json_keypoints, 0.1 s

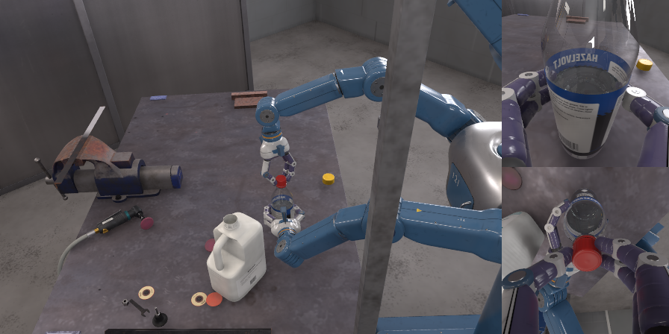R 646 -199 1093, -11 13 -99, -84 -54 2, 24, tips 0 -21 145, 12 18 145, -12 22 146. L 643 -196 960, 8 -98 -21, -100 -8 0, 66, tips 0 43 145, 12 -40 146, -12 -41 147. Camera 637 849 1970, 7 -78 -62, -100 -3 -8
{"right": {"points": [659.0, -214.6, 1210.9, 664.4, -187.0, 1092.3, 627.7, -210.7, 1093.1], "thumb": [0.0, -20.8, 145.3], "index": [11.5, 18.1, 145.5], "middle": [-11.5, 21.9, 145.9]}, "left": {"points": [633.6, -78.9, 984.4, 599.8, -199.4, 959.8, 685.9, -192.5, 959.4], "thumb": [0.0, 42.8, 145.0], "index": [11.5, -39.9, 146.4], "middle": [-11.5, -41.4, 146.5]}}

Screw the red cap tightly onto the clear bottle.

{"right": {"points": [658.0, -214.5, 1210.2, 658.7, -190.9, 1091.6, 633.6, -205.3, 1092.2], "thumb": [0.0, 10.1, 130.7], "index": [11.5, -3.6, 136.5], "middle": [-11.5, -5.4, 134.1]}, "left": {"points": [633.8, -79.6, 985.4, 609.7, -199.9, 960.8, 680.8, -193.0, 960.7], "thumb": [0.0, 8.1, 136.9], "index": [11.5, -10.9, 140.0], "middle": [-11.5, -10.2, 140.0]}}
